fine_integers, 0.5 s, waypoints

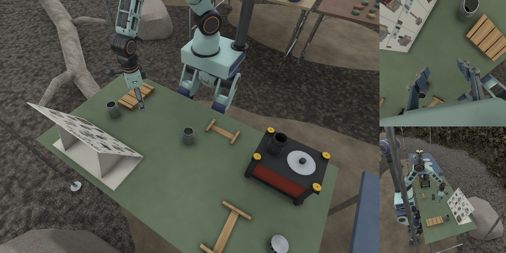R 435 -99 181, -1 2 -100, -60 -80 -1, 84. Base. Camera 864 450 866, -50 -33 -80, -55 84 0
43472,-9850,18109,-29634,9964,197,8405,0,0,0

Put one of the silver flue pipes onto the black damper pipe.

47037,-29073,13044,-29500,10517,47,8405,-5,11,0
